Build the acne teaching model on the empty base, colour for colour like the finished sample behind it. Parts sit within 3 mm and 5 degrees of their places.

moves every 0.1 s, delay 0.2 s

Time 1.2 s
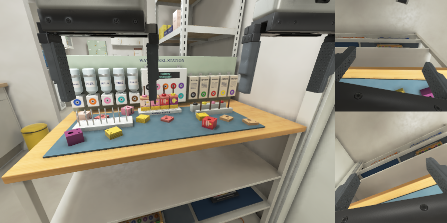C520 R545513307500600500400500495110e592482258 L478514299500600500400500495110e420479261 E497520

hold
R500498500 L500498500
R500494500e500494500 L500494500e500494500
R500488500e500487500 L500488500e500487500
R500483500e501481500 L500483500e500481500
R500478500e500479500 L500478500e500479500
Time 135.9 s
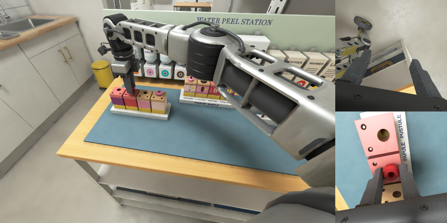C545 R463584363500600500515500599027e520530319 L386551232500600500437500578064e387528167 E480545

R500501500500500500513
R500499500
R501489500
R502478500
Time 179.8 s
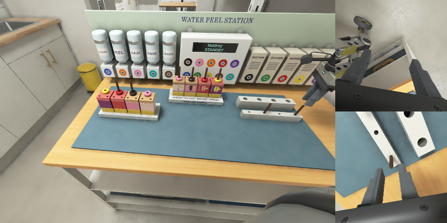C545 R629586347500600500538500592023e621530275 L387551232500600500437500578064e387529168 E480545

R499523501
R500525501
R500519500
R500511499
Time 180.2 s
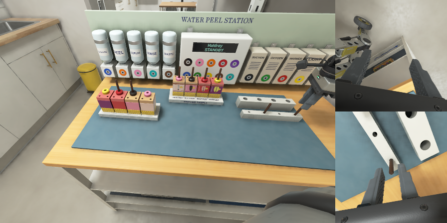C545 R628593347500600500538500592023e620531276 L387551232500600500437500578064e387529168 E480545

R500504500500500500476
hold
hold
hold
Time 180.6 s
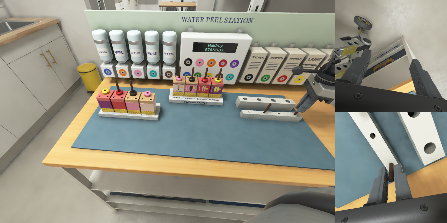C545 R628596347500600500538500592007e620531276 L387551232500600500437500578064e387529168 E480545

R500498500
R500488500
R498475500
R492460501
R482449502
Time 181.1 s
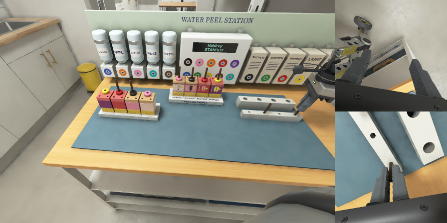C545 R628592347500600500538500592007e621530275 L387551232500600500437500578064e387529168 E480545

R466446502
R451450503
R440460504
R434472505
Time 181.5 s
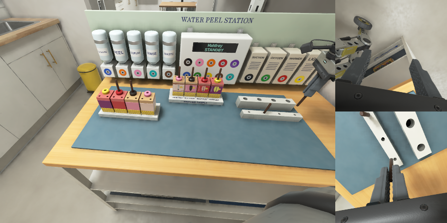C545 R621574348500600500538500592007e620530276 L387551232500600500437500578064e386529168 E480545

R430486505e487498524
R429496504e486496526 Le502497499
R429500504e482497528
R429501505e478497531
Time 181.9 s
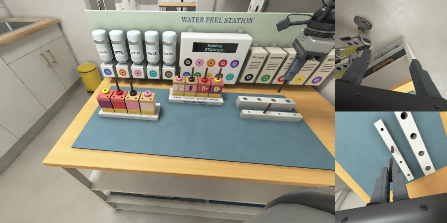C545 R590562350500600500538500592007e615529288 L387551232500600500437500578064e387529167 E480545

R429500505
R429500505
R429500504
R430500504
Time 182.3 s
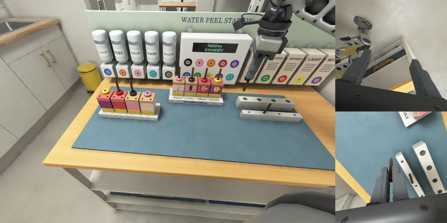C545 R560562352500600500538500592007e604528302 L387551232500600500437500578064e387529168 E480545

R430500505
R429500505
R429501504e447491525
R429500504e444483520
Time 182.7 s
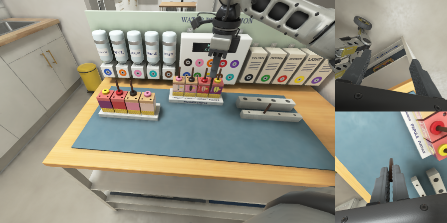C545 R530562354500600499538500592007e584527317 L387551232500600500437500578064e387529168 E480545

R430499505
R431499505
R437502505
R447505504
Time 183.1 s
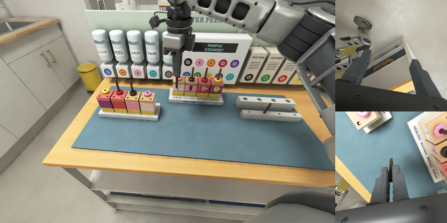C545 R500561356500600499538501592007e559522324 L387551232500600500437500578064e386529168 E480545

R466509502
R484512502
R496508502
hold
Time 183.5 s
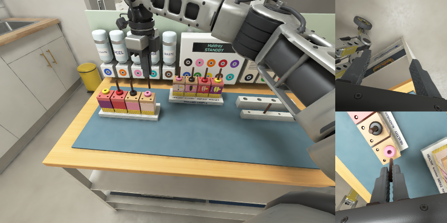C545 R481564357500600500538500592007e543522324 L387551232500600500437500578064e387529168 E480545

hold
hold
R500500500
hold
R501500499
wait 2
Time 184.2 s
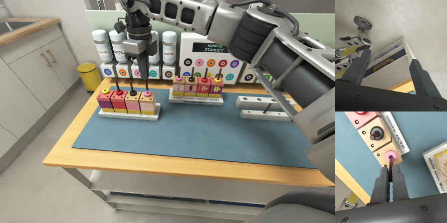C545 R480565357500600500538500592007e543523324 L387551232500600500437500578064e387529168 E480545

hold
R499501500
R498502501
R499505501
R500507500
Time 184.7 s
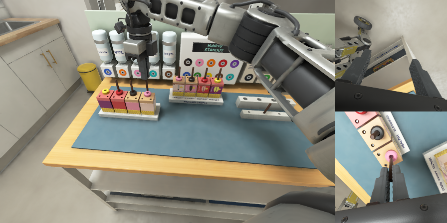C545 R480566357500600500538500592007e543523324 L387551232500600500437500578064e386529168 E480545

R500511500
R500515500
R500516500
R500514500
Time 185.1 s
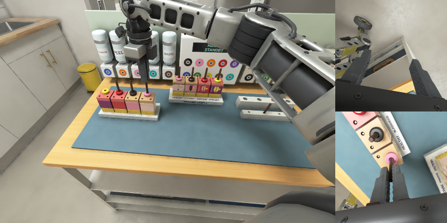C545 R480570357500600500538500592007e543525325 L387551232500600500437500578064e387529168 E480545

R500509500
hold
hold
hold
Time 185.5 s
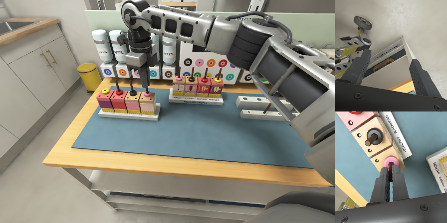C545 R480574357500600500538500592007e544527325 L387551232500600500437500578064e387529168 E480545

R500500500500500500517
R500498500
R500489500
R501479500
R507473500
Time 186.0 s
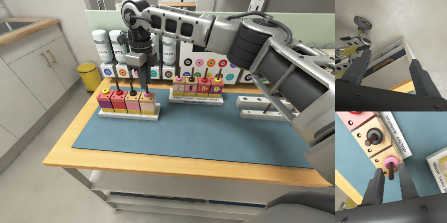C545 R480573357500600500538500592024e544526325 L387551232500600500437500578064e387529168 E480545

R516474499
R534484498
R550494497
R563500497
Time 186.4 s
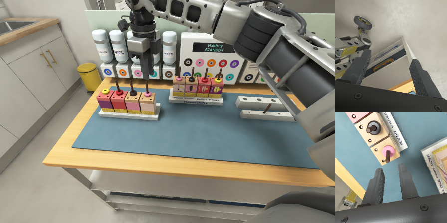C545 R487563357500600500538500592024e550522325 L387551232500600500437500578064e387529168 E480545

R567501496
R568500496
R568500496
R569500496
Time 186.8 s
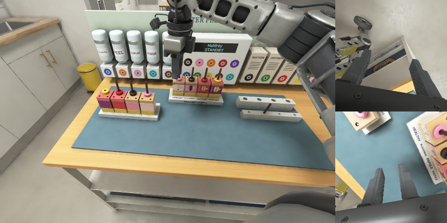C545 R514563355499600500538500592024e576524320 L387551232500600500437500578064e387529168 E480545

R569500496
R568500496
R568501496
R569507496
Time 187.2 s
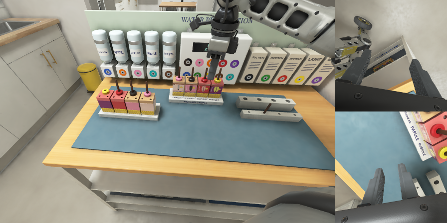C545 R544563353499600500538500592024e597527308 L387551232500600500437500578064e387529168 E480545

R568514496
R565524496
R563533496
R561538497
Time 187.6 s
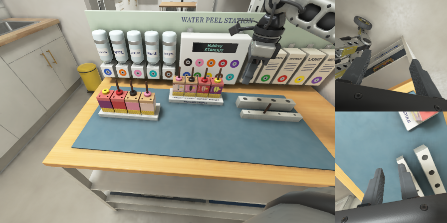C545 R572569351499600500538500592024e612530293 L387551232500600500437500578064e386529168 E480545

R557537497
R543529498
R528520498
R513510499
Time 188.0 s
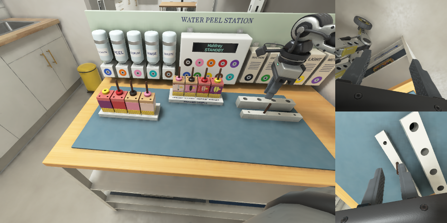C545 R595583350500600500538500592024e618531282 L387551232500600500437500578064e386529168 E480545

hold
hold
hold
hold
hold
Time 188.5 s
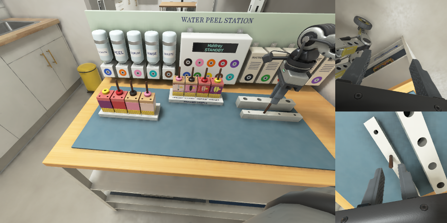C545 R599586350500600500538500592024e619531280 L387551232500600500437500578064e387529168 E480545

R499500501
hold
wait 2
R500511499
R500522499
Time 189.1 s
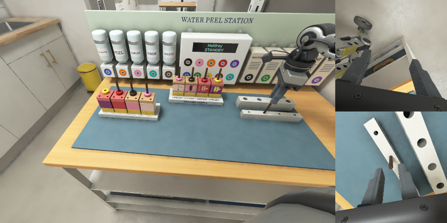C545 R599586350500600500538500592024e618531281 L387551232500600500437500578064e387529168 E480545

R500525500
R500520500
R500511500
R500503500500500500476
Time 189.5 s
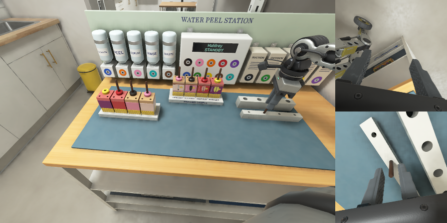C545 R598595350500600500538500592024e618532281 L387551232500600500437500578064e386529168 E480545

hold
hold
R500500500
R500499500
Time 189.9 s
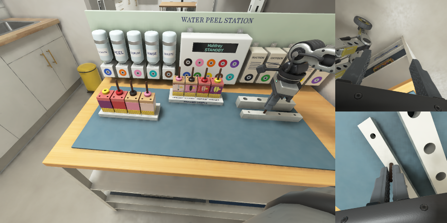C545 R598596350500600500538500592007e618532281 L387551232500600500437500578064e387529168 E480545

R500490500
R500480500
R496470501
R490467502
R474476506
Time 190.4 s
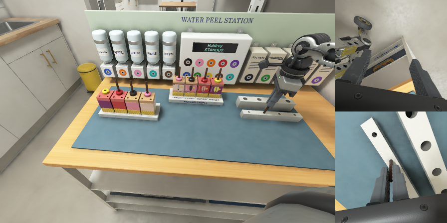C545 R598588350500600500538500592007e618531281 L387551232500600500437500578064e386529168 E480545

R460490509
R447497512
R440497514
R436493514
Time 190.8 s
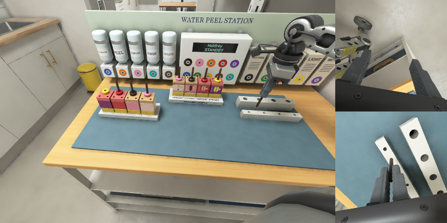C545 R583582353500600500538500592006e614532289 L387551232500600500437500578064e386529168 E480545

R436488514
R437482514
R437477515
R437474514e457476532 Le500500501
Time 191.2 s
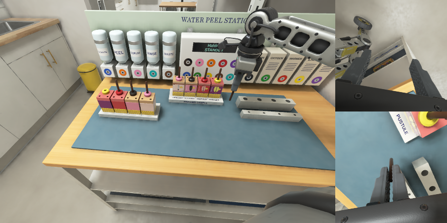C545 R556577360500600500538500592006e601533305 L387551232500600500437500578064e386529168 E480545

R437473514
R439471514
R438474514
R438474514
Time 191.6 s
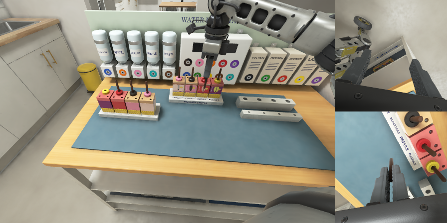C545 R529565366500600499538501592006e581525318 L387551232500600500437500578064e387529168 E480545

R438474514
R440477513
R444482512
R458488509
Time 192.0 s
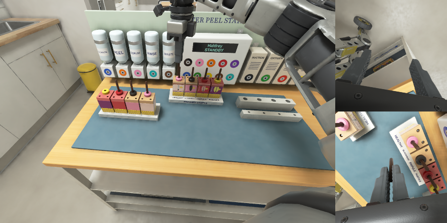C545 R506556371500600499538501592006e561520323 L387551232500600500437500578064e386529168 E480545

R474493506
R489496504
hold
hold
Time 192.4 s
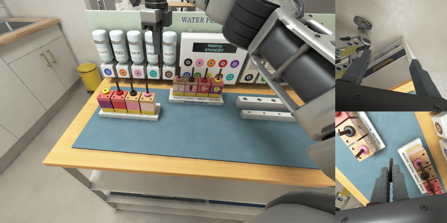C545 R490551374500600500538500592006e536514322 L387551232500600500437500578064e387529168 E480545

hold
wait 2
R501501500
hold
hold
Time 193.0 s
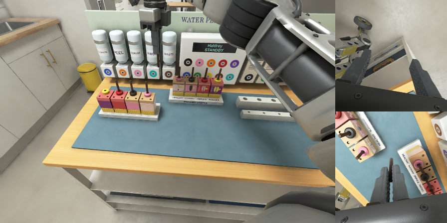C545 R490551375500600500538500592006e536514322 L387551232500600500437500578064e387529168 E480545

hold
B500500504
B500500516
B500500534
R498500500 L499500499 B500500550
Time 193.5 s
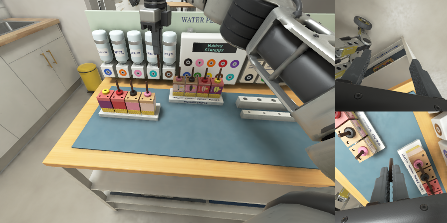C545 R491551375500600500538500592006e535515322 L387551232500600500437500578064e387529167 E480545

L499500498 B500500561
B500500566
R500500500 B500500567
B500500562
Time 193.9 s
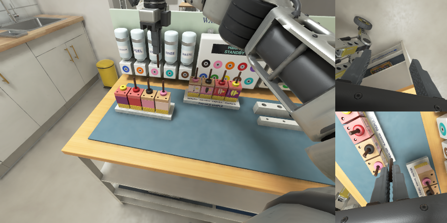C545 R490551375500600500538500592006e533514322 L387551232500600500437500578064e388529164 E480545

B500500552
B500500537
R501500500 L501500501 B500500519
R502500500
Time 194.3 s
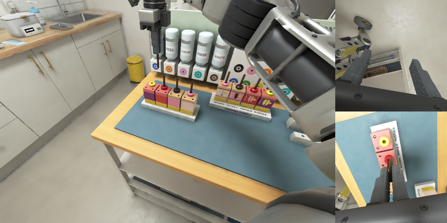C545 R490551375500600500538500592006e534515322 L387551232500600500437500578064e387529166 E480545

hold
L500500501
hold
R500500500
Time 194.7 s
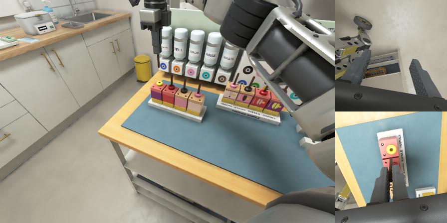C545 R491551375500600500538500592006e536515322 L387551232500600500437500578064e386529168 E480545

hold
hold
R500506500
R500514500
R500526500
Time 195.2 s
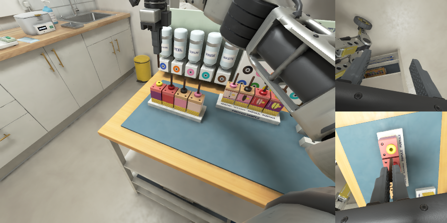C545 R491552375500600500538500592006e537515322 L387551232500600500437500578064e387529168 E480545

R501532500
R501529500
R500519500
R500509500
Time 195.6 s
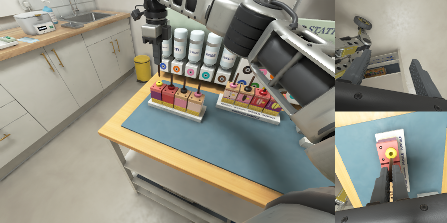C545 R491563375500600500538500592006e540521324 L387551232500600500437500578064e386529168 E480545

R500503500
hold
hold
hold
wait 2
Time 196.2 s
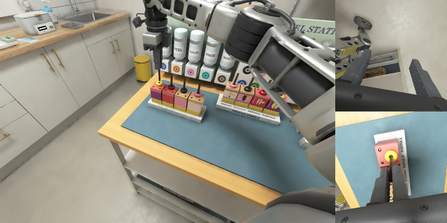C545 R491566375500600500538500592006e541522324 L387551232500600500437500578064e386529168 E480545

hold
R499501500
R498504500
R499507500
R500508500
R501512500
R500515500
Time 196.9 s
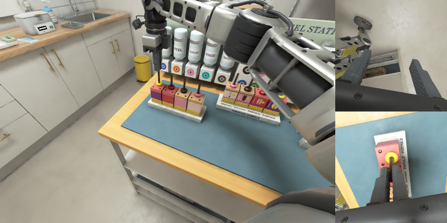C545 R490568375500600500538500592006e541523324 L387551232500600500437500578064e386529168 E480545

R500516500
R500514500
R500509500
R500503500
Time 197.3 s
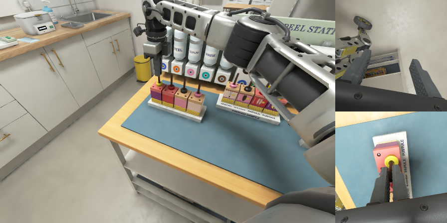C545 R490574374500600500538500592006e542527324 L387551232500600500437500578064e386529168 E480545

R500500500
hold
R500500500500500500517
hold
R500497500
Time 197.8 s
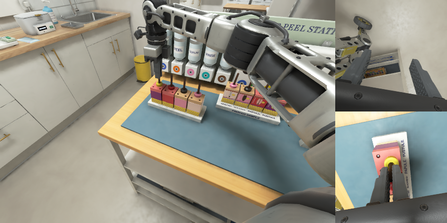C545 R490575374500600500538500592006e542527324 L387551232500600500437500578064e386529168 E480545

R500489500
R500479499
R503472494
R507471488
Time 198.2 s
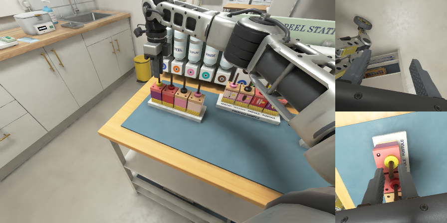C545 R490571374500600500538500592023e542525324 L387551232500600500437500578064e386529168 E480545

R515478476
R523486463500500500536
R530486452
R533482446e556490490
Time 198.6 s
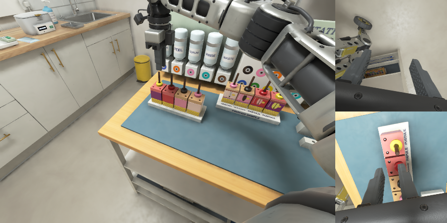C545 R496561365500600500538500592041e554521324 L387551232500600500437500578064e387529168 E480545

R533480445e549486487
R531481448e544485484
R524486461e531486486
R516491475e519490490
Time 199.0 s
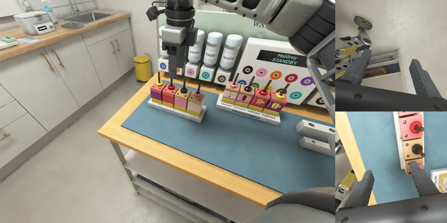C545 R510553343500600501538499592059e576517319 L387551232500600500437500578064e386529168 E480545

R507496487
hold
hold
hold
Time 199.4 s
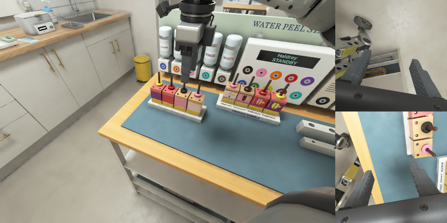C545 R514551335500600500538500592059e581514316 L387551232500600500437500578064e387529168 E480545

hold
hold
hold
hold
